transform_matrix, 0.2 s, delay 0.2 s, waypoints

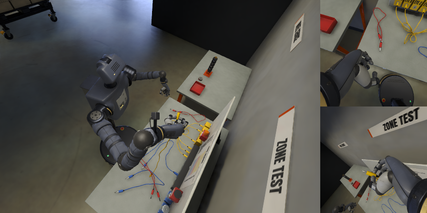R 527 -190 723, -1 91 -41, 100 1 0, 1, tips 17 34 106, 19 56 108, 7 45 63, -10 42 56, -22 42 51. L 357 377 139, -18 -59 -79, -84 -33 43, 13, tips 17 -27 106, 17 -67 108, 6 -43 74, -10 -40 66, -22 -39 59. Base. Camera 492 -571 1311, -9 57 -82, 95 30 11
right matrix: -0.004 1.000 -0.007 0.527 0.412 0.008 0.911 -0.190 0.911 0.000 -0.412 0.723; gripper: 0.001; thumb: 0.017 0.034 0.106; index: 0.019 0.056 0.108; middle: 0.007 0.045 0.063; ring: -0.010 0.042 0.056; little: -0.022 0.042 0.051
left matrix: 0.511 -0.841 -0.178 0.357 -0.741 -0.326 -0.587 0.377 0.436 0.431 -0.790 0.139; gripper: 0.013; thumb: 0.017 -0.027 0.106; index: 0.017 -0.067 0.108; middle: 0.006 -0.043 0.074; ring: -0.010 -0.040 0.066; little: -0.022 -0.039 0.059
base: 0.000 0.000 0.000

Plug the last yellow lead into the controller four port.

right matrix: -0.007 1.000 -0.015 0.521 0.355 0.017 0.935 -0.197 0.935 0.001 -0.356 0.772; gripper: 0.000; thumb: 0.019 0.044 0.101; index: 0.021 0.046 0.102; little: -0.021 0.041 0.051
left matrix: 0.510 -0.841 -0.178 0.357 -0.741 -0.326 -0.587 0.378 0.436 0.431 -0.790 0.139; thumb: 0.016 -0.026 0.107; index: 0.017 -0.068 0.108; middle: 0.006 -0.044 0.074
